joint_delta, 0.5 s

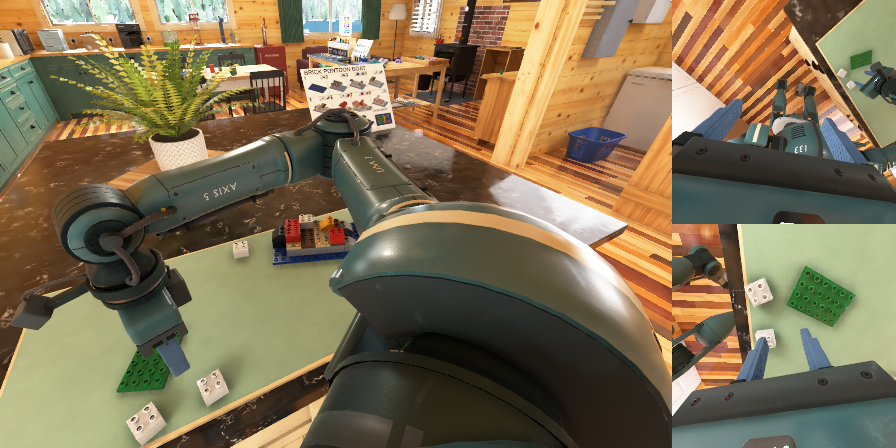R joints 93 53 -92 124 -88 90 1, 369 -189 87, 0 0 -100, 94 -35 0, 46. L joints 163 29 -115 81 -31 115 -128, 312 164 486, 0 0 -100, 0 -100 0, 110. Torso joints 431. Base. Head -64 35. Camera 68 -79 456, 36 -73 -57, -90 -44 0

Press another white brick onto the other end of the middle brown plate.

R470379490480464479541500 L500499500499500501500500 B500500500 E500500
